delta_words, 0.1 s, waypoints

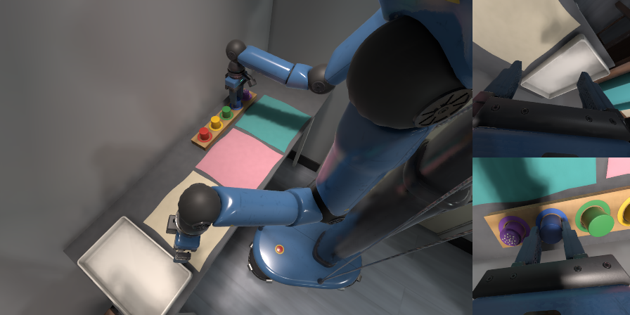R -4 683 781, 0 100 0, -58 0 -82, 37. L -140 590 155, -32 95 0, -2 0 -100, 94. Base. Camera 748, -1 83 56, 100 1 0

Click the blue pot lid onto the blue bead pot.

R up 2 tipaway 0 close 5 L away 1 B500500500
